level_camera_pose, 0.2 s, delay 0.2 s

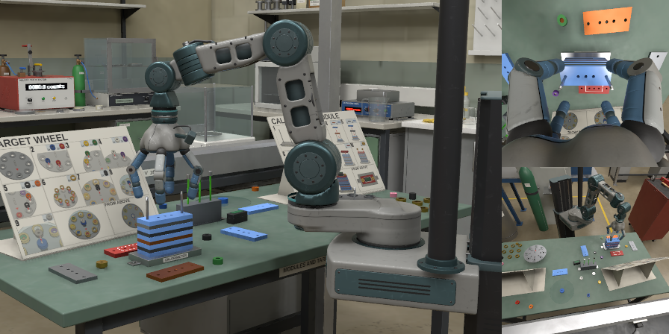R -193 327 1615, 0 100 0, -100 -1 5, 101, tips 0 -60 157, 60 0 158, 0 60 158, -60 0 158. Base. Camera 1342, 0 16 99, 100 -1 0
R452582654500600500400499505101t500500500i500500500m500500500r500500500 B500500500

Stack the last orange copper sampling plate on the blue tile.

R457573641500600500400500503100
